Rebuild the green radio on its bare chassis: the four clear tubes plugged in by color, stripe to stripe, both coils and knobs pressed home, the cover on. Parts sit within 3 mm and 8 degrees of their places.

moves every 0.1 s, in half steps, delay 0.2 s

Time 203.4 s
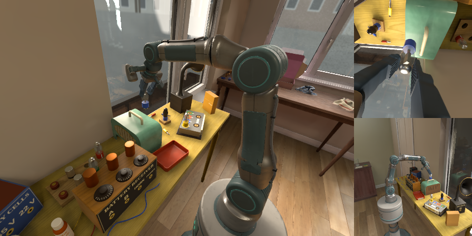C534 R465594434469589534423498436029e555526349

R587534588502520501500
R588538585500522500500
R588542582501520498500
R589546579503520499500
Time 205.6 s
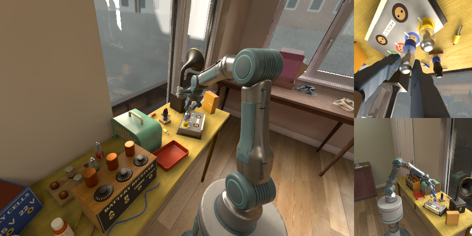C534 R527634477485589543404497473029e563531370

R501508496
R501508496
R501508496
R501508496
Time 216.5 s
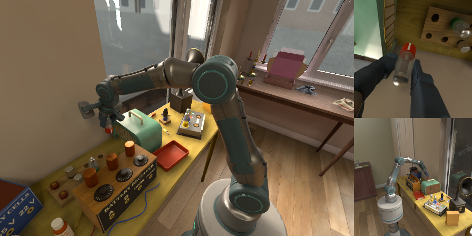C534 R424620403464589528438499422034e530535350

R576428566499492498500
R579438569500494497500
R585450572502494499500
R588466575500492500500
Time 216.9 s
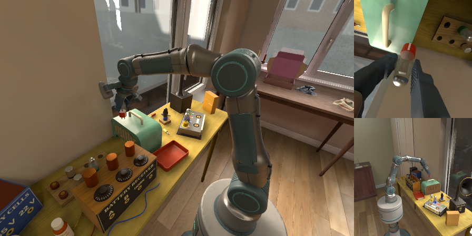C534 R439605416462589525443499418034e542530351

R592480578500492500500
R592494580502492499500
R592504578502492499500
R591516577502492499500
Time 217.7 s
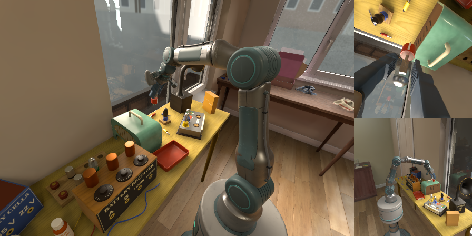C534 R475603450459589521453499412034e556528359

R586546572501492497500
R585546571502492499500
R585546570502492499500
R587548568502494499500
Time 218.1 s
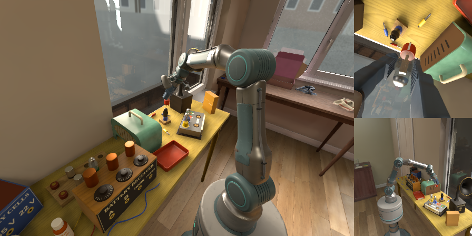C534 R493612466458589518458499409034e558531369

R586548567500494500500
R590550564500494500500
R591550557502494499500
R589550537502496499500
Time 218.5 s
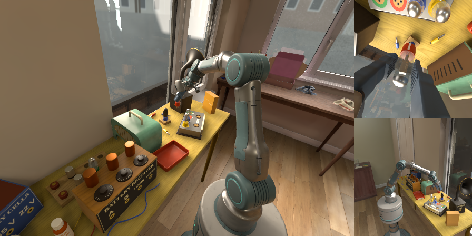C534 R510623481457589515463498407034e562536381

R581546515502496499500
R561542498
R538536492
R517522494
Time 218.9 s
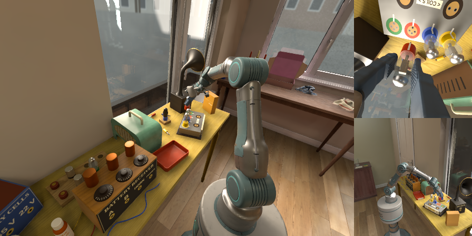C534 R528634488457589514467499406034e568541390

R507508495
R503498497
hold
hold
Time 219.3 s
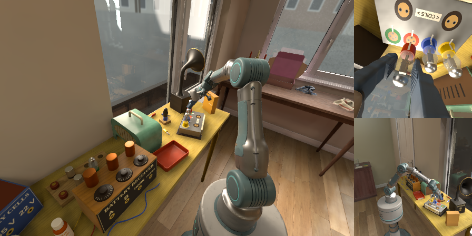C534 R531638487457589515467499406034e569542391

hold
R501496496
R500496494
hold
hold
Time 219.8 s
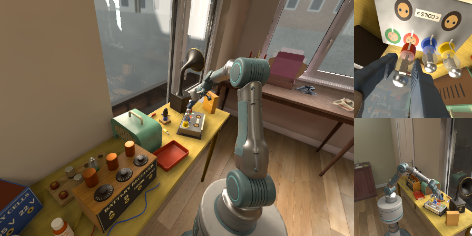C534 R531638487457589515467499406034e569542391

R501496497
hold
R502498499
R502502499
R502508499
R502510499
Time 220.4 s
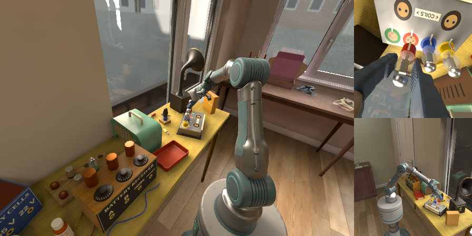C534 R531638487457589515467499406034e569542391

R503508501
R502508499501498497500
R501508497
R501510497500500500500
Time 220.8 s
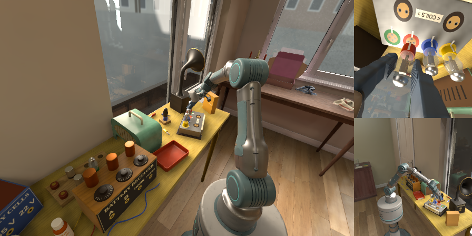C534 R531641488457589515467500406034e569543392

R501508497
R501508497
R501508497
R501508497
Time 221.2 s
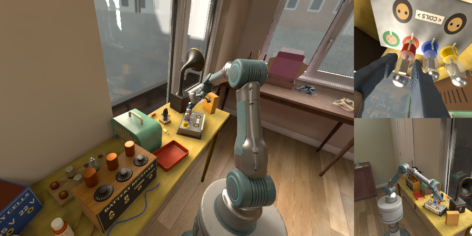C534 R531643488458589514467500406034e569543393

R503508497
R503508497
R501510497
R501510497
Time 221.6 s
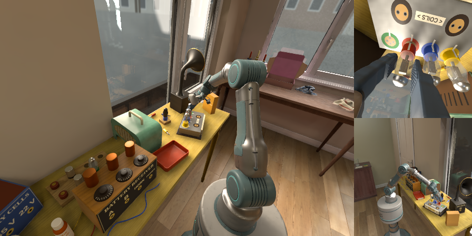C534 R531646488458589515467500406034e569544394

R501510497
R501508497
R501506497
R501496497
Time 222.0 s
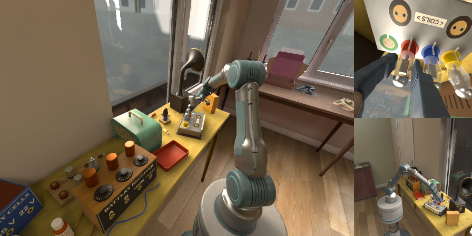C534 R531648488458589515467500406034e569545395

hold
hold
hold
hold
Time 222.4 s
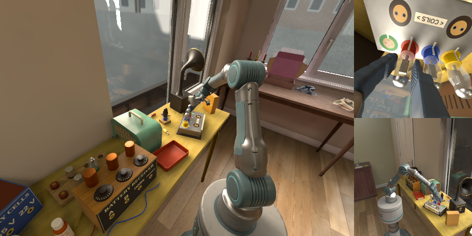C534 R531648488458589514467499406034e569545395

hold
R501504497
R501510497
R501516497
R501520497
hold
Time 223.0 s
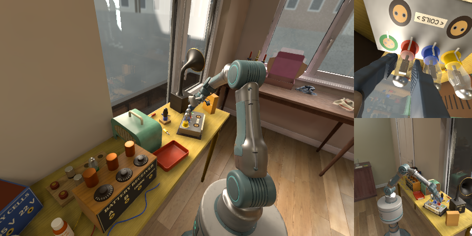C534 R531648488457589515467501406034e569545395

hold
R501512497
R501504497
R501498497
R501494497
R501492497
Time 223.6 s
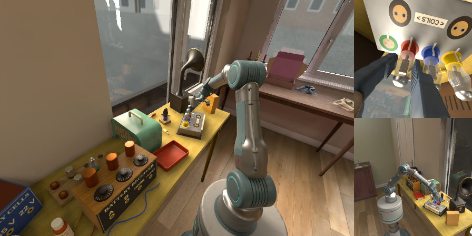C534 R531648488458589516467501406034e569545395

hold
hold
R501496496500500500500
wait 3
R501496497500500500510
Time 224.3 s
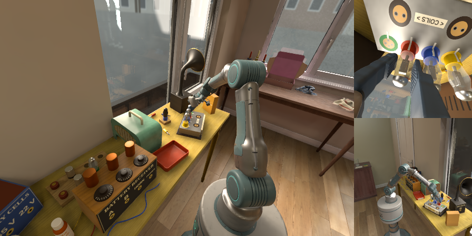C534 R531648488458589516467501406034e569544394

R501496497500500500508
hold
hold
hold
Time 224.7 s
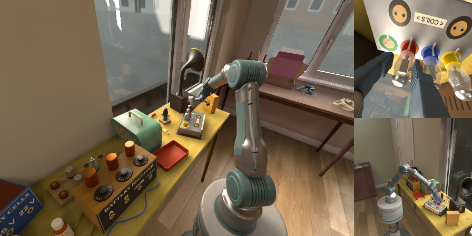C534 R531648488458589516467501406042e569544394

R501494496498500501500
R501484496
R501460496
R501432496
R498404494500502500500
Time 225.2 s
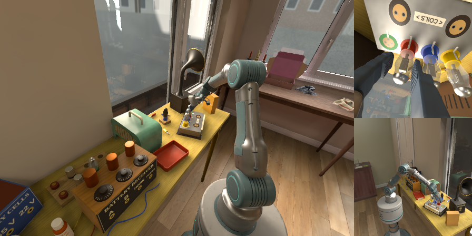C534 R531647487458590515467500406042e569544394

R487394486500508500500
R460398465500514500500
R434414443500520500500
R417434430500526500500
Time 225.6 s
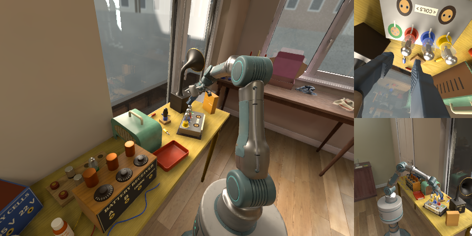C534 R529628486458589516463500407043e569539387

R410452422500528500500
R409464419501528502500
R408468417501530502500
R408472416498532501500
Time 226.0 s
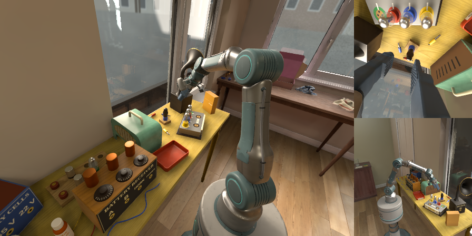C534 R511615471462590524447501415042e564531371

R408476413498532501504
R409480414498532501500
R409484413501534501500
R410492412501534501500
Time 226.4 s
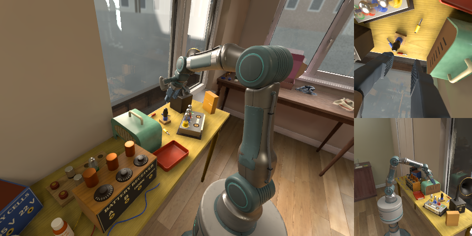C534 R492611454469589532429500429042e561527357

R410500411500534503500
R412504411499536502500
R412512409499536502500
R413518407499536502500
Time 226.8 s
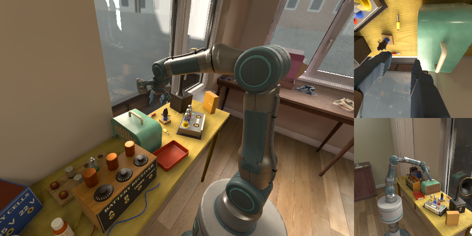C534 R473610436477589539414501448047e557526350

R416524408501534503500
R416530410501534503500
R419536410499534502500
R419540410499534502500
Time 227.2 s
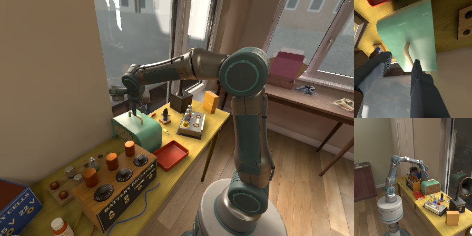C534 R455614417487589544404501471047e546528348

R421544409500532502500
R423544409500530502500
R424544411500528502500
R423544411500528502500
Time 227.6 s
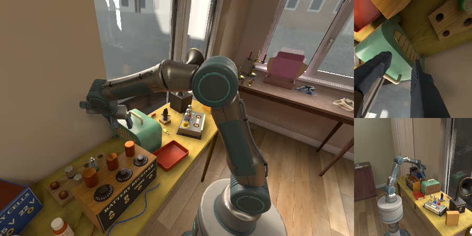C534 R438623398498589546400500495047e529535345

R424542411498526502500
R428536417498522502500
R437530429500518502500
R453526447500512502500
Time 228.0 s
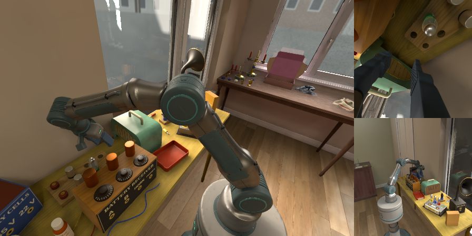C534 R422632380507589545401500515047e511546341

R469520468500508502500
R489508486
R500500498498500500500
hold
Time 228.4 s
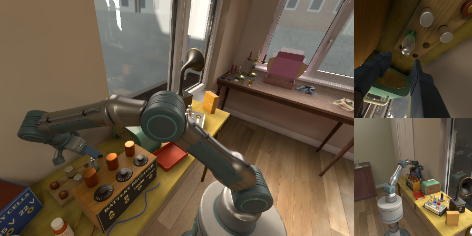C534 R412638370510589545403499524046e499557336

hold
R505516503
R507534502
R507548504
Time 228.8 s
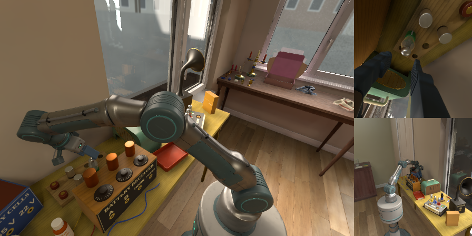C534 R412638370510589544403499523047e498558336

R505552503
R505554503498500500500
R502550501
R502540501
